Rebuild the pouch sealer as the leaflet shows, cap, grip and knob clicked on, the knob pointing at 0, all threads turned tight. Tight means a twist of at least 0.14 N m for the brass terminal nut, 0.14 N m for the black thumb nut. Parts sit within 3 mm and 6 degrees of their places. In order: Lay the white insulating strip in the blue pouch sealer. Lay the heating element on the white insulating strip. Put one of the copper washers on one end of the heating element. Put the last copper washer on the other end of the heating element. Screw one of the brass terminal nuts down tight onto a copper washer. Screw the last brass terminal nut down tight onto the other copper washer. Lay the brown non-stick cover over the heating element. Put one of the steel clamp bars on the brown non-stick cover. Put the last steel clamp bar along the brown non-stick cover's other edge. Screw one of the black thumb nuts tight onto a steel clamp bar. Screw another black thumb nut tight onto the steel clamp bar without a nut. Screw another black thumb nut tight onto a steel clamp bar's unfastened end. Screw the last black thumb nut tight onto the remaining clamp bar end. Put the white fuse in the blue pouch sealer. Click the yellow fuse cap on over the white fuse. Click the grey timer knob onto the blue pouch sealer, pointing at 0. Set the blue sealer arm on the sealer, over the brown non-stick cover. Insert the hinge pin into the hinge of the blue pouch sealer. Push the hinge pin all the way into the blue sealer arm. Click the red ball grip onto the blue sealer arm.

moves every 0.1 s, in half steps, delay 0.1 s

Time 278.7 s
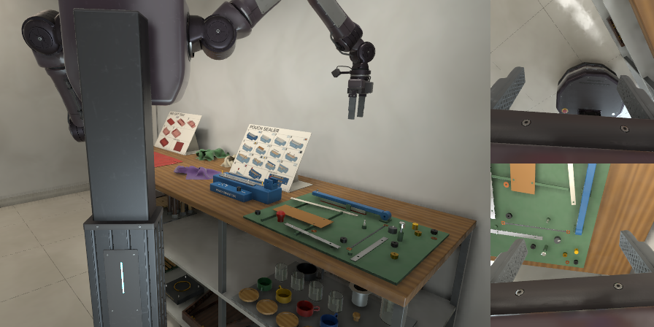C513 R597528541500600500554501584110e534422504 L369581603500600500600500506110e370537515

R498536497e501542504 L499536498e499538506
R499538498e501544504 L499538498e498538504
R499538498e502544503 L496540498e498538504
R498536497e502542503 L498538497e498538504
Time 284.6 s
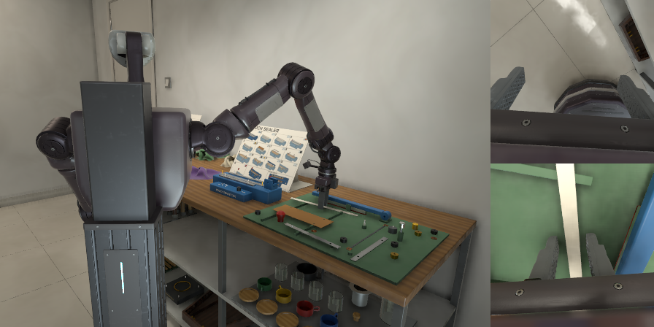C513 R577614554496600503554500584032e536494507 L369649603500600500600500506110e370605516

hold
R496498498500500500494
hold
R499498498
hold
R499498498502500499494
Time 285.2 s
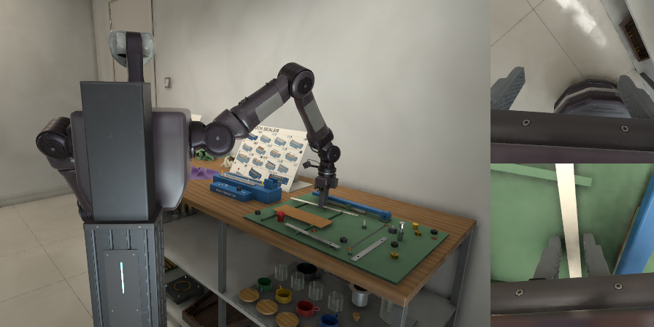C513 R577615554496600502554500584026e536494507 L369649603500600500600500506110e370605516

hold
R498498497500500500494
R498498497
R499498498500500500494
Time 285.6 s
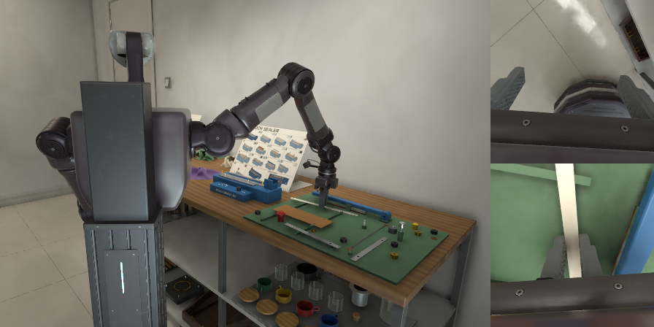C513 R577614554496600503554500584016e536494507 L369649603500600500600500506110e370605516

hold
hold
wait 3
R498480497
R498460497
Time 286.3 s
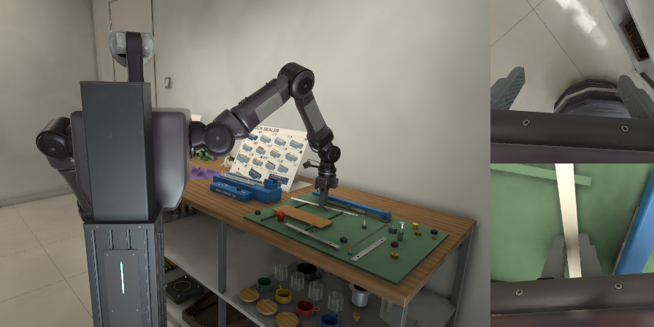C513 R577614554496600503554500584015e536493507 L369649603500600500600500506110e370605516

R496440501
R491430504
R478420511e477470479
R464416519500502500500e485476469
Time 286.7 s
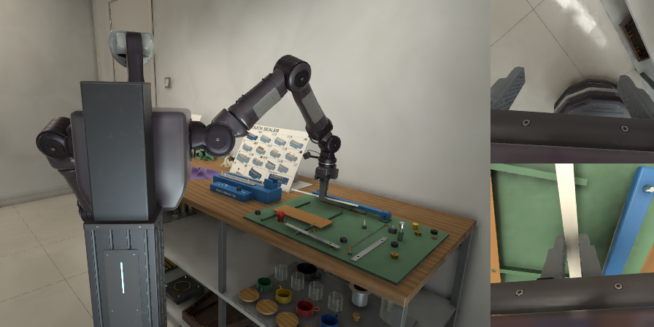C513 R576601555497600503554499584015e531486502 L369649603500600500600500506110e370605516

R446428532498504501500e496490471
R433446541497504500500e507504482
R422470549497506500500e518518494
R417484553500506500500e526526508
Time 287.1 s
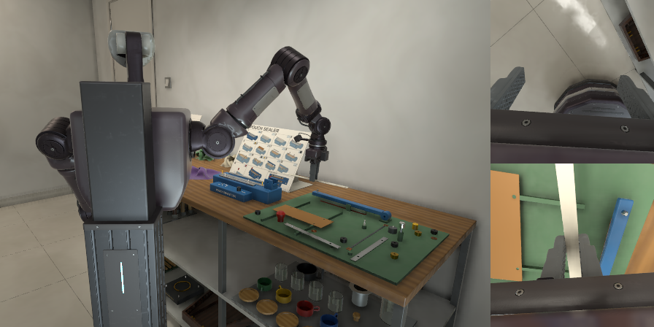C513 R563587563497600502556500583015e532486497 L369649603500600500600500506110e370605516

R416494554500506500500e516520523
R416498554499506498500
R414500552499506498500
R414498552500506500500
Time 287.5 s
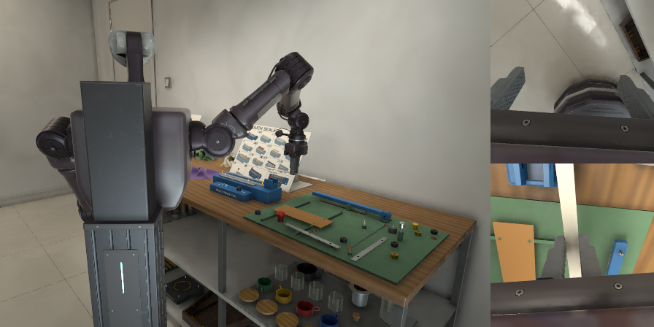C513 R545586575498600501560500580015e533488504 L369649603500600500600500506110e370605516

R416498554500506500500e492510553
R416498554500506500500e490514557
R416500554500506500500e482510560
R414500552500504500500e480514564
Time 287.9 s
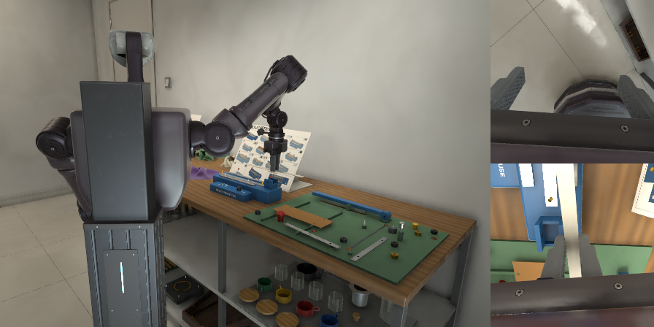C513 R526586587499600501564500577015e530490515 L369649603500600500600500506110e370605516

R414498552500504500500e479520567
R417498553500506500500e478526568
R417502553502506499500e470528571
R419508549500506497500e466530569
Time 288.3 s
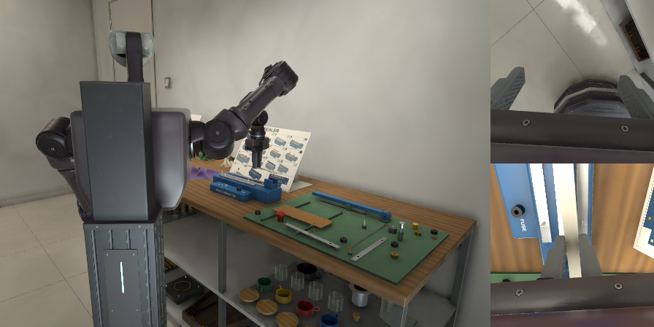C513 R506587600500600500568500574015e525495529 L369649603500600500600500506110e371605516

R437524539500504500500e468528561
R457542526500502500500e476526545
R478542511
R494530502
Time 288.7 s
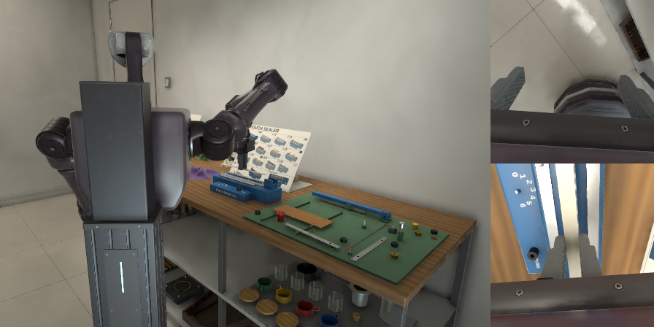C513 R496594607501600500569500572015e520500539 L369649603500600500600500506110e371605516

R499514498
hold
hold
hold
R499498498498502504500
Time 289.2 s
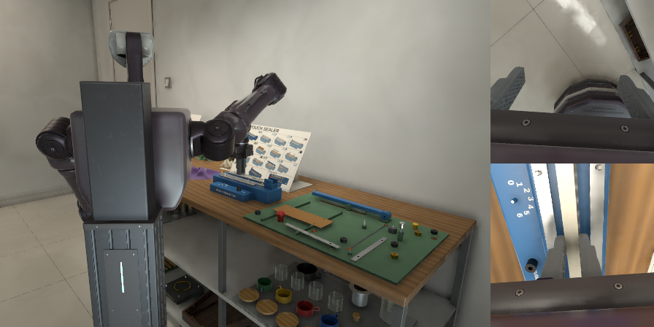C513 R495597607500600500569500572015e520501539 L369649603500600500600500506110e371605516

R500498500495502506500
R500500497496500505500
R499500498
R499504498
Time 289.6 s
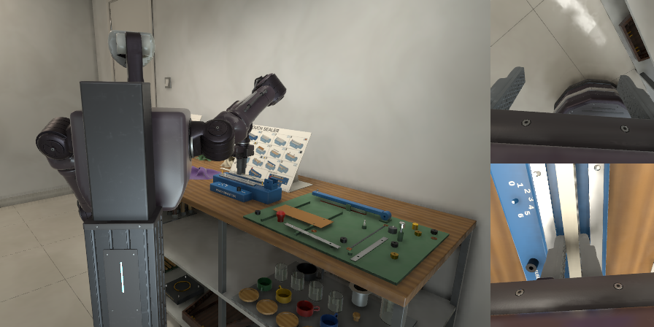C513 R496597607497600498570504572015e520502540 L369649603500600500600500506110e371605516

R499508498
R499512496
R498514497
R499516498
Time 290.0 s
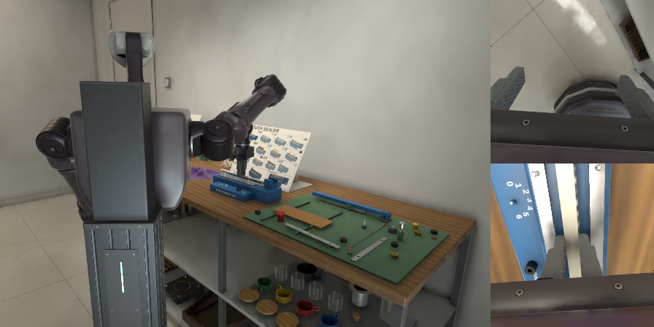C513 R496599607497600498570504572015e520503540 L369649603500600500600500506110e371605516

R499518498497500500500
R499510498
hold
hold
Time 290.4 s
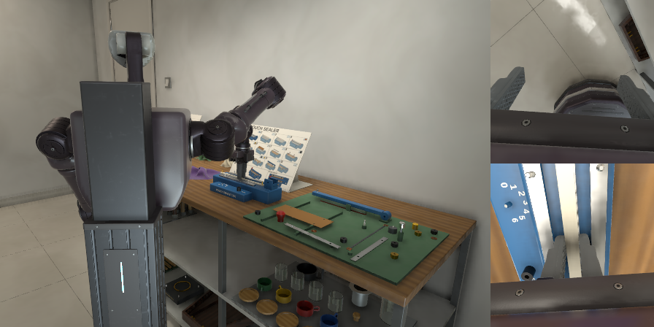C513 R496602607497600497570504572015e520504541 L369649603500600500600500506110e371605516

R499500496500500500510
R499500496500500500508
hold
hold
hold
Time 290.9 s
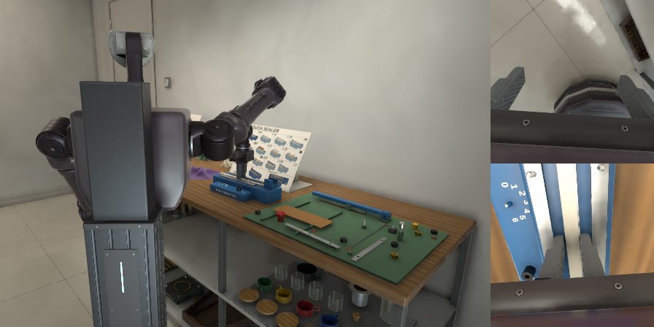C513 R496602607497600497570504572023e520504541 L369649603500600500600500506110e371605516

R498500497
R498490497
R498472497
R506454491502496499500
